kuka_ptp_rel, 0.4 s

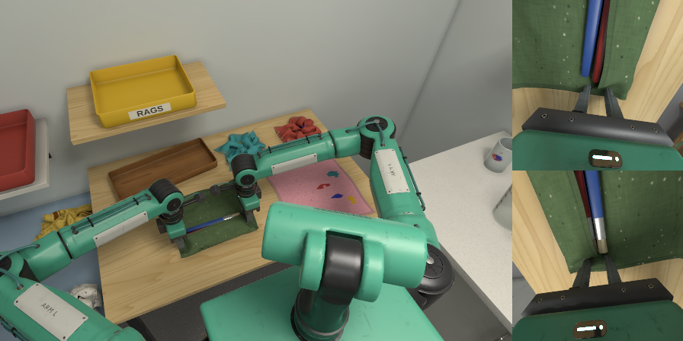R joints 91 28 -101 107 90 -80 -10, 516 -64 15, -4 0 -100, 100 -1 -4, 28. L joints 88 42 -97 113 87 -84 -19, 508 160 15, -5 1 -100, -100 1 5, 28. Torso joints 627. Base. Camera -68 157 921, 61 -27 -74, -39 -92 1

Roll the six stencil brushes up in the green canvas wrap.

R: PTP_REL {A1 -0.28, A2 -0.05, A3 0.09, A4 -0.64, A5 0.37, A6 0.06, A7 -1.15}
R: GRIP(24.7)
L: PTP_REL {A1 -0.12, A2 -0.24, A3 -0.06, A4 -0.47, A5 0.25, A6 -0.20, A7 -0.23}
L: GRIP(25.0)
